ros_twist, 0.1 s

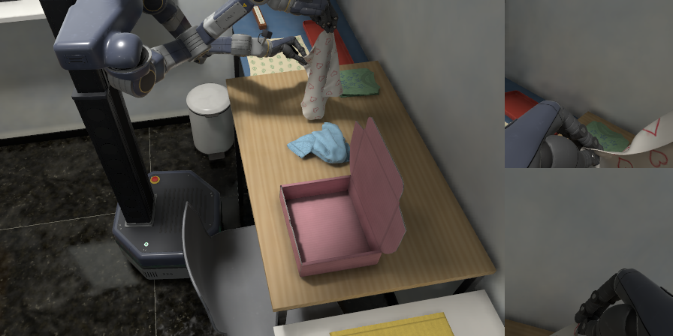R 647 -30 1233, 53 -10 -84, 83 -16 54, 0, tips 14 41 125, 24 49 125, 6 51 125, -10 43 56, -22 42 51. L 602 89 1026, 75 -34 -57, -52 -83 -20, 0, tips 14 -43 125, 24 -47 125, 7 -49 126, -11 -43 56, -22 -42 51. Base. Camera 390 -1181 1996, 1 63 -78, 100 -3 -1

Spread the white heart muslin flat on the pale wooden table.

right_twist: {linear: {x: -0.038, y: -0.024, z: -0.019}, angular: {x: 0.00, y: -0.04, z: 0.20}}
right_gripper: {position: 0.000}
right_thumb: {thumb_x: 0.000, thumb_y: 0.000, thumb_z: 0.000}
right_index: {index_x: 0.000, index_y: 0.000, index_z: 0.000}
right_middle: {middle_x: 0.000, middle_y: 0.000, middle_z: 0.000}
right_ring: {ring_x: 0.000, ring_y: 0.000, ring_z: 0.000}
right_little: {little_x: 0.000, little_y: 0.000, little_z: 0.000}
left_twist: {linear: {x: -0.037, y: 0.069, z: 0.060}, angular: {x: 0.46, y: 0.08, z: -0.23}}
left_gripper: {position: 0.000}
left_thumb: {thumb_x: 0.000, thumb_y: 0.000, thumb_z: 0.000}
left_index: {index_x: 0.000, index_y: 0.000, index_z: 0.000}
left_middle: {middle_x: 0.000, middle_y: 0.000, middle_z: 0.000}
left_ring: {ring_x: 0.000, ring_y: 0.000, ring_z: 0.000}
left_little: {little_x: 0.000, little_y: 0.000, little_z: 0.000}
cmd_vel: {linear: {x: 0.000, y: 0.000}, angular: {z: 0.00}}
